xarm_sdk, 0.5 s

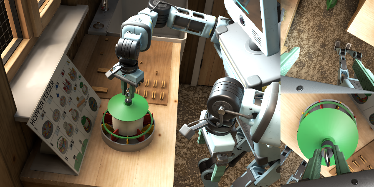R 510 -87 221, 0 1 -100, 71 -70 -1, 25. L 359 375 398, 0 0 -100, 0 -100 0, 110. Base. Camera 633 862 1082, -13 -73 -67, -99 15 4
right.set_servo_cartesian([509.6, -87.0, 220.8, -179.4, -0.2, 45.4])
right.set_gripper_position(194)
left.set_servo_cartesian([358.6, 375.5, 397.9, 180.0, -0.2, 0.1])
left.set_gripper_position(850)
base.move(0.0, 0.0, 0.0)

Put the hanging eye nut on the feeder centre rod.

right.set_servo_cartesian([509.8, -88.1, 212.3, -179.4, -0.2, 45.3])
right.set_gripper_position(5)
left.set_servo_cartesian([358.6, 375.6, 397.8, 180.0, -0.2, 0.1])
